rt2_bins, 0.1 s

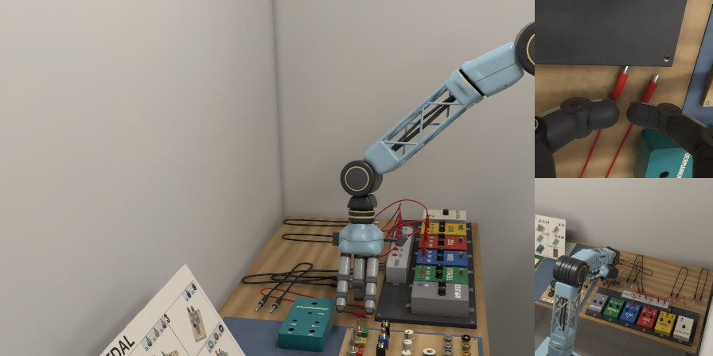R 660 134 29, -4 20 -98, -19 96 21, 6, tips 0 -16 157, 30 120 161, 0 13 159, -30 122 159. Base. Camera 241 1500 722, 41 -87 -27, -91 -41 -5

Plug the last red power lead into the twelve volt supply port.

0 128 128 127 128 128 128 244 128 128 128 128 127 129 128 129 128 128 128 128 128 128 128
